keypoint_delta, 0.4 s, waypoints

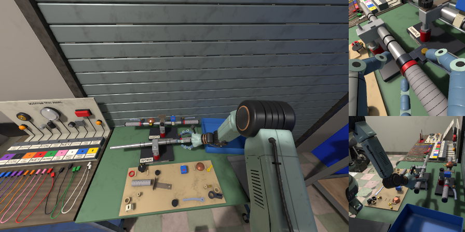R 44 619 491, -84 45 30, 53 58 62, 66, tips 0 -37 147, 40 22 147, -37 16 145. Base. Camera 740, 0 64 77, 100 0 0

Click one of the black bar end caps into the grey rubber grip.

R500500500505507506494494493t500500500i493497500m511498503 B500500500
